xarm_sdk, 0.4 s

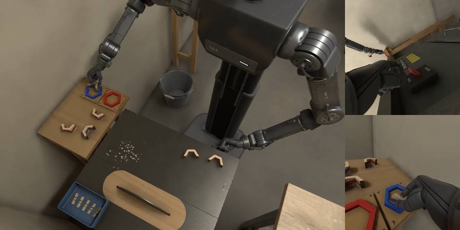R 353 -539 942, 35 27 -90, 65 -76 3, 0, tips 13 31 105, 13 48 105, 6 37 53, -9 36 48, -19 35 44. L 271 120 820, 96 -14 -26, 14 99 0, 0, tips 28 -65 79, 24 -92 102, 4 -33 53, -8 -31 49, -19 -31 46. Base. Camera 691 181 1878, -39 -30 -87, -58 81 -2
right.set_servo_cartesian([353.5, -539.2, 941.8, 178.1, -26.1, 41.7])
right.set_gripper_position(0)
right.move_thumb(13.2, 31.1, 104.7)
right.move_index(13.4, 48.2, 105.4)
right.move_middle(5.9, 37.2, 53.4)
right.move_ring(-8.9, 36.1, 47.9)
right.move_little(-18.8, 34.8, 43.5)
left.set_servo_cartesian([271.0, 120.5, 820.3, 179.6, 74.8, 171.6])
left.set_gripper_position(0)
left.move_thumb(28.0, -65.3, 79.3)
left.move_index(24.4, -92.2, 102.3)
left.move_middle(4.4, -33.5, 53.4)
left.move_ring(-8.3, -31.4, 49.1)
left.move_little(-18.6, -31.2, 45.8)
base.move(0.0, 0.0, 0.0)

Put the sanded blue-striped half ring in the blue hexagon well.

right.set_servo_cartesian([353.1, -539.3, 951.5, 178.1, -26.1, 41.7])
right.move_thumb(13.8, 38.1, 103.1)
right.move_index(14.5, 41.3, 103.2)
right.move_middle(5.8, 37.2, 53.6)
right.move_little(-18.5, 34.8, 43.6)
left.set_servo_cartesian([271.3, 120.3, 820.2, 179.8, 74.7, 171.7])
left.move_thumb(27.7, -65.9, 79.0)
left.move_index(24.5, -92.2, 102.3)
left.move_middle(4.3, -33.4, 53.4)
left.move_ring(-8.1, -32.1, 49.1)
left.move_little(-17.6, -30.5, 46.0)
base.move(-0.1, 0.0, 0.0)
